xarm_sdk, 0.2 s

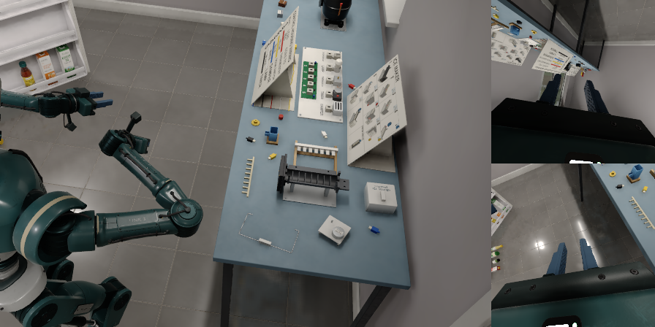R 471 -98 269, 68 21 -70, 30 -96 1, 26. L 551 145 268, 90 -15 -41, 16 99 0, 44. Base. Camera -217 -876 1371, 56 31 -76, 55 -84 6
right.set_servo_cartesian([471.5, -97.8, 269.0, 179.4, -45.3, 17.6])
right.set_gripper_position(197)
left.set_servo_cartesian([551.3, 145.4, 268.5, 179.4, 65.5, 170.1])
left.set_gripper_position(343)
base.move(0.0, 0.0, 0.0)

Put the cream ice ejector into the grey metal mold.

right.set_servo_cartesian([471.9, -97.8, 268.7, 179.4, -45.3, 17.6])
left.set_servo_cartesian([551.8, 145.4, 268.5, 179.4, 65.5, 170.1])
base.move(11.8, 1.5, -0.8)
